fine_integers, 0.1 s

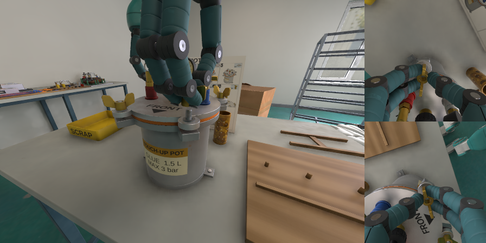R 338 44 199, 0 -1 -100, -89 46 0, 4, tips 0 -10 145, 12 8 146, -12 13 147. L 494 161 199, 0 0 -100, 69 -73 0, 5, tips 0 11 145, 12 -11 146, -12 -12 146. Base. Head 13 24. Camera 198 21 224, 89 21 -41, 23 -97 0
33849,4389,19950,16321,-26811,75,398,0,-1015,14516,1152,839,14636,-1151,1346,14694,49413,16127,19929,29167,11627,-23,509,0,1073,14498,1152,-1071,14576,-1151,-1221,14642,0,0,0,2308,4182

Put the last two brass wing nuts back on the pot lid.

33895,4195,19450,16318,-26813,72,0,0,177,13977,1152,-19,14269,-1151,191,14212,49412,16128,19529,29118,11754,-26,0,0,-77,13992,1152,-312,14278,-1152,-110,14224,-3,-2,0,2308,4177
